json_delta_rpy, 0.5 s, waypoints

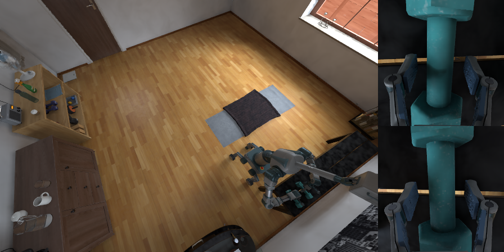R 533 -3 473, 42 24 -88, -1 -96 -27, 63. L 527 163 472, 31 -26 -91, -2 -96 27, 62. Base. Camera -210 -958 2246, -37 18 -91, 50 87 -3

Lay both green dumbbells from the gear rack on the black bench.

{"right": {"position": {"x": -3.7, "y": -2.5, "z": 14.0}, "rotation": {"roll": -0.2, "pitch": -0.3, "yaw": 0.1}, "grip": 0.64}, "left": {"position": {"x": -2.5, "y": 3.7, "z": 14.0}, "rotation": {"roll": -0.1, "pitch": 0.3, "yaw": 0.0}}, "base": {"forward": 0.0, "left": 0.3, "turn_left": 0.0}}
